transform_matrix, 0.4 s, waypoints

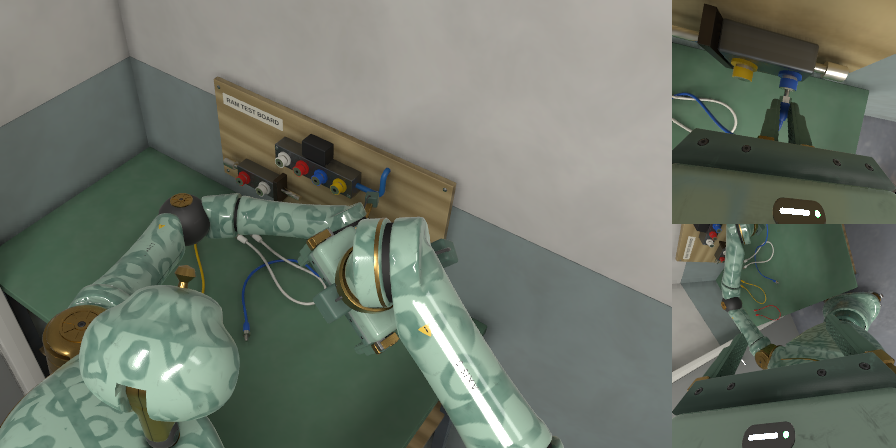R 328 -29 1326, 12 52 -85, 4 -86 -51, 110. L 668 267 914, 47 13 -87, 28 -96 0, 12. Base. Camera 8 -418 1943, 45 55 -70, 79 -61 2
right matrix: 0.992 0.040 0.118 0.328 -0.027 -0.856 0.516 -0.029 0.122 -0.515 -0.849 1.326; gripper: 0.110
left matrix: 0.835 0.282 0.472 0.668 0.248 -0.959 0.135 0.267 0.491 0.004 -0.871 0.914; gripper: 0.012
base: 0.000 0.000 0.000

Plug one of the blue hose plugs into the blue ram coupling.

right matrix: 0.992 0.040 0.118 0.329 -0.027 -0.856 0.516 -0.029 0.122 -0.515 -0.848 1.326
left matrix: 0.832 0.282 0.477 0.677 0.245 -0.959 0.139 0.270 0.497 0.001 -0.868 0.914; gripper: 0.000
